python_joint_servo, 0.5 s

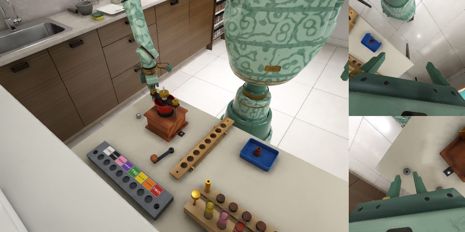R joints 26 103 -87 119 68 -34 111, 148 -495 39, -1 0 -100, 92 39 -1, 33. L joints 102 48 -90 126 135 -113 115, 362 181 308, 0 1 -100, 0 100 1, 110. Torso joints 409. Base. Camera 917 -271 654, -71 -12 -70, -13 99 -4
right.servo_j([0.451, 1.789, -1.520, 2.085, 1.186, -0.601, 1.941])
right.gripper.move(0.033)
left.servo_j([1.783, 0.841, -1.562, 2.195, 2.359, -1.972, 2.004])
left.gripper.move(0.110)
torso.move(0.409)
base.move(0.000, 0.000, 0.000)

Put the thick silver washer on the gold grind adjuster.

right.servo_j([0.442, 1.711, -1.550, 2.021, 1.105, -0.577, 2.000])
